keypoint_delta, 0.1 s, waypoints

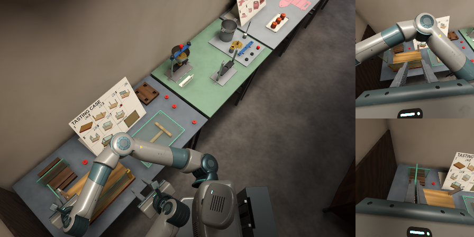R -455 1145 220, -58 64 50, 66 0 75, 4. L -92 983 235, -52 71 48, 68 0 74, 45. Base. Camera 1437, 5 87 48, 100 -6 0

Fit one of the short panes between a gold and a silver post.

R501509500501500502495500496 L500500500 B500500500
